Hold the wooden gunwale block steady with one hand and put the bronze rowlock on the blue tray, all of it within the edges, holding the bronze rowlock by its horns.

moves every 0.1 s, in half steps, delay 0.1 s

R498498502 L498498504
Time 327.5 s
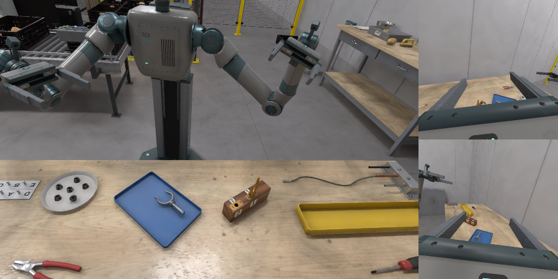C539 R409584388589507454454499411128e328638477 L568564417452507412415469543128e594640500

R498502504 L498502504
R498514504e502516498 L498514502e500516498
R498532504e502534498 L498530502e500532498
R498550502e502552500 L498548502e498550500
R500564502e504560504 L498562502e494562502
R500562502e502560504 L498560502e494562502
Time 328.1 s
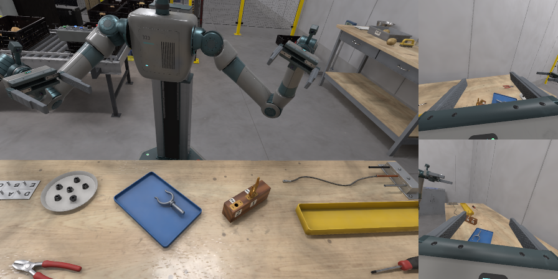C539 R409589388589507454454499411128e328642477 L568569417452507412415469543128e593645500

R500556504e502556502 L498556504e496558500
R498548502e502552498 L498550504e500552500
R498550502e502552498 L498550504e500552500
R498550502e502552498 L498550502e500552500
R498548502e500550498 L498548502e502550498
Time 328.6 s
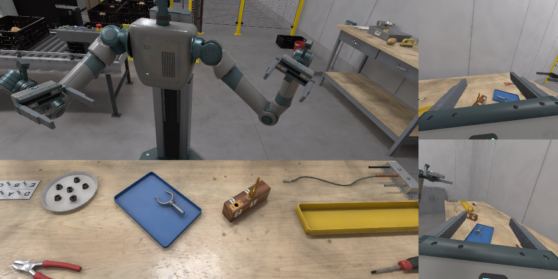C539 R409601388589507454454499411128e329654478 L568581418452507412415469543128e593657500

R498546504e500550496 L498546502e502550498
R498540504e500548494 L500540504e506544496
R498528504e500536494 L500526504e508530496
hold
hold
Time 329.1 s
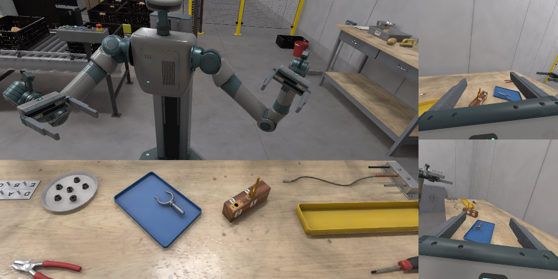C539 R409610388589507454454499411128e329664477 L568590417452507412415469543128e593666500

hold
R504500502 L498500502
R524504501500500502500 L498510494502502494500
R552510497 L500520484506504490500
R592518496500502506500 L503536470510506482500
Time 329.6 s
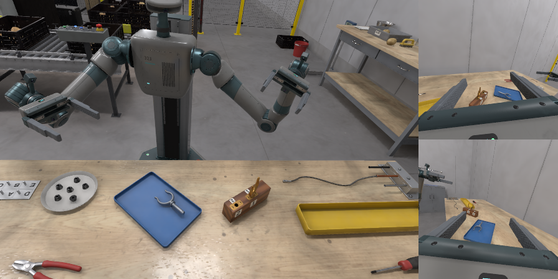C539 R411611388589508455455499411128e329664477 L568592417452508413415470544128e594667500

R624524495500504508495 L505550462513510476495
R646528493500504510500 L505560456517512472500
R652528494500504510494e585512448 L505564454517514470491
R654530494500504510500 L505564454517514470500
R654530494502504510494 L503564454517514470495
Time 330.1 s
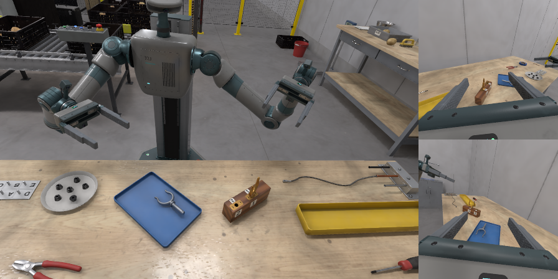C539 R437617386587513453453496412119e340666469 L569603408448525418415480548118e598662501

R654530494502504510500 L503564456517514470500
R652530492502504510493 L503564456517516470493
R652532492500504510500 L503564458519518470500
R652530490500504512492 L501564458519518470492
R652532490500504512500 L501562458519520472500
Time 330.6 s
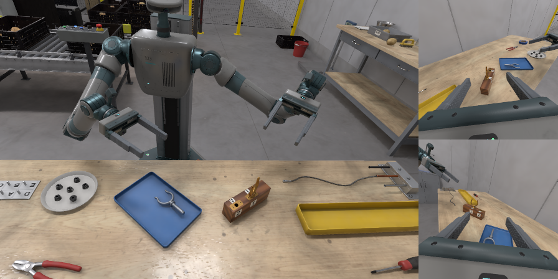C539 R470624384585520450451493413097e362667459 L570617398446546429418491556097e603652500

R652532490502506512492 L499564458517520472493e519438474
R652534488502506512500 L499564460517522472500e513440466
R652532486502506512492 L497564462517522472495e507444460
R650534484502504512500 L497564464519522472500e499448448
R650536482500504514500 L495564466519522472500
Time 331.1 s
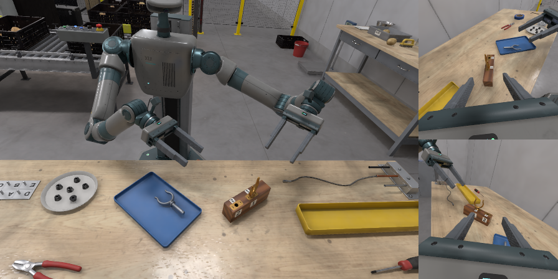C539 R502631381581527448449490415082e388665452 L570630389447565445427498568086e607639495

R647538479500504514500e615450479 L491564466517522474500
R641536477502504514500e587420466 L487560470517522476500
R617532477502504512500e557406459 L485552476512518482500
R587526476502504510497e545416467 L484538484510514486500
R555520479e533440479 L486526492
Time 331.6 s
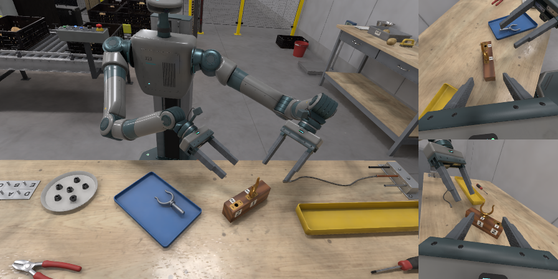C539 R531638377577535446448485416080e410654447 L568644382452579462438500579086e603634482

R532512487500502504500e522460487 L490514496502504496500
Re510476492
hold
R500498500
hold
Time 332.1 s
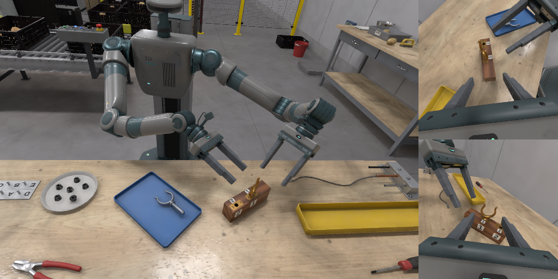C539 R537641374575537445447484417079e414646444 L567647381453581465440500580086e601635478

hold
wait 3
R496494504 L498494504
hold
hold
L498496504
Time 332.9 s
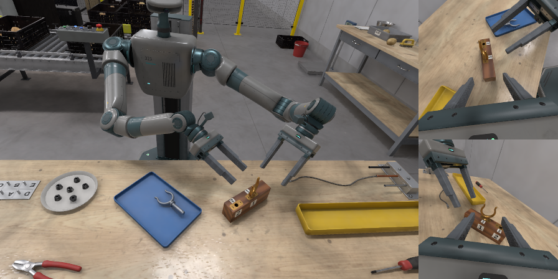C539 R537640374575537445447484417079e414645444 L567646381453581465440500580086e601635479

R498498504
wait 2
R508502496 L484520494
R518508488500500500497e518482496 L468542485500502498496
R530514481e530474497 L457566477
R537518473500502500500e536466497 L455572473500500500482
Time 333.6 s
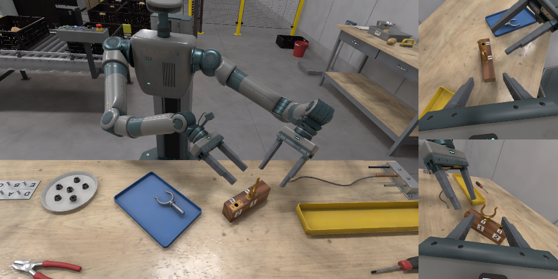C539 R538641374575537446447484416076e415645444 L565649380453581465440500580085e600636478

R541520471e544464499 L459564475500500500500
R541518473e546462499 L466548481500500500492
R537516477e544468503 L478530489
R531512479 L486518494500500500496
R522510485
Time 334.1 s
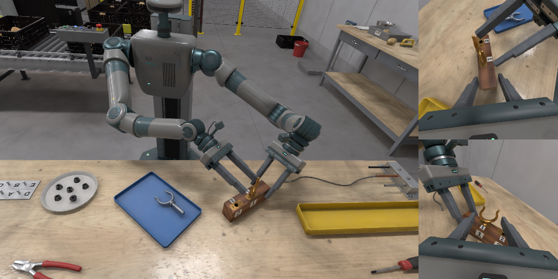C539 R546645368575537445447484417076e422638444 L558661376453581465441500581059e596643475

R516504488500500498495 L496500500500500500460
R508502494 L498498502500500500460
R504500498 L498496502500500500490
L498496502500500500490
L498496502500500500490
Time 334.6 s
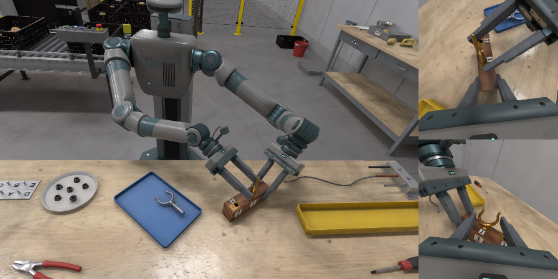C539 R550647365575537445447485417071e427636445 L557663375453581465441500581045e596643475

R498498502
R498498502500500500460
R498496502500500500460
R498496504500500500460
R498496504500500500490
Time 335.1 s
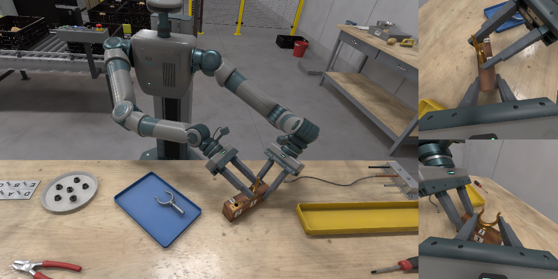C539 R551647365575537445447485417059e427636445 L557663375453581465441500581045e596643475

R498496504500500500490
R498496504500500500490
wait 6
R498496506
hold
hold
hold
R498482506
R498468506e500472492
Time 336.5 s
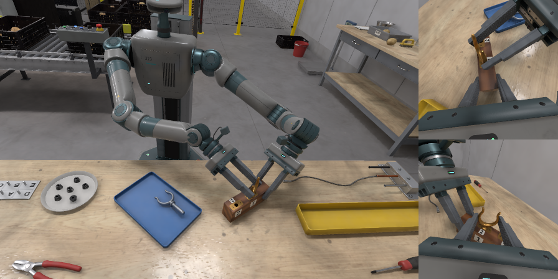C539 R551647365575537445447485417059e427636445 L557663375453581465441500581045e596643475

R498444506e496448484
R498430506e498442484
R498418504e504440486
R494416504498500502500e500444490
R478422503490496512500
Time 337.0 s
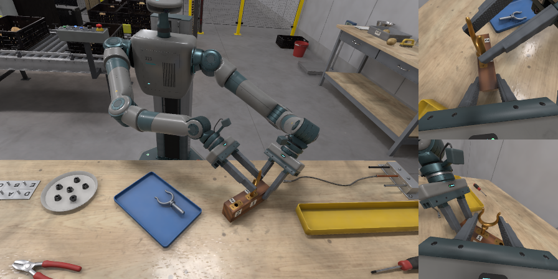C539 R551638365575537445447485417059e426627442 L557663375453581465441500581045e596643475

R456432503479490524500
R426452502465480543500
R404470502455472559500
R392488501448464569500
R386498501446460575500 L498496504
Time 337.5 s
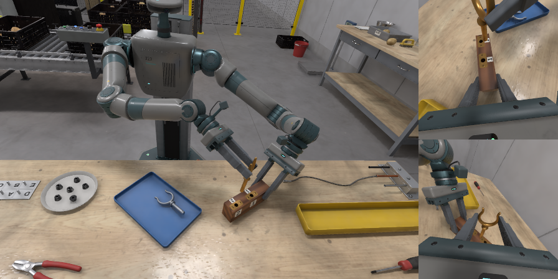C539 R541626365572543445459461417059e417614437 L557663375453581465441500581045e596643475

R382504501448456577500
R380508503448452577500e418436492
R380510503452448575500e422450496
R380514503454446575500e426452500
R380516503456444573500
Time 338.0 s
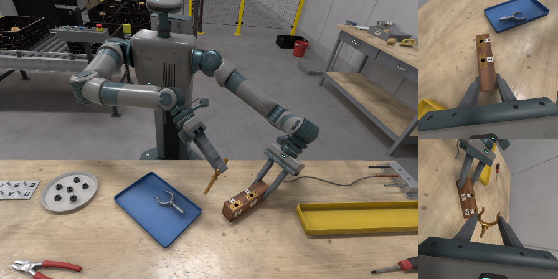C539 R518626365562557446515424436059e398600434 L557663375453581465441500580045e596643475

R380518503458440573500
R380520503462438571500
R380520503464436571500
R382522503466432569500
R382524503468430569500
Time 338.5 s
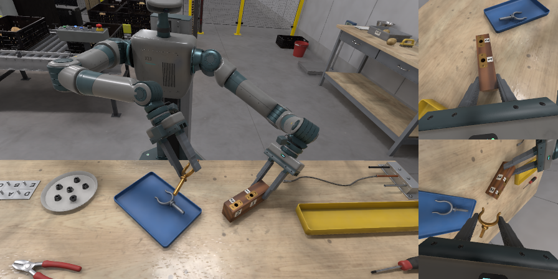C539 R494631364551571451571433478059e383590435 L557663375453581465441500580045e596643475

R384526503470428565500
R386530505474426563500
R388534505477424561500
R394536505481424558500
R412536504485434548500
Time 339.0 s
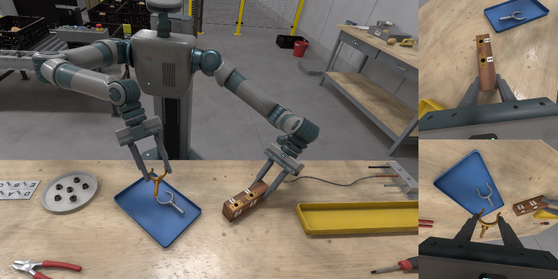C539 R470637365539582458591474533059e371586437 L557663375453581465441500580045e596643475

R436532504489448538500
R458528503493466524500
R476520503
R486512504
R494504504498498502500
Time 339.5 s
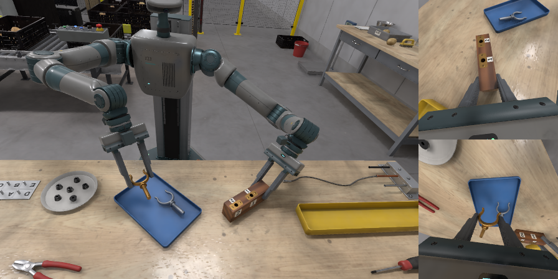C539 R457644365531588464577499564059e366587438 L557663375453581465441500581045e596643475

hold
hold
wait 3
R498496502
R498498500
hold
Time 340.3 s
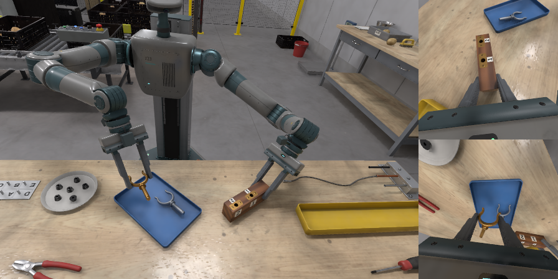C539 R457645365530588464577500564059e366588438 L557663375453581465441500581045e596643475

hold
hold
R498512506506500504500
R496526508512500510500
R494540510522500517500
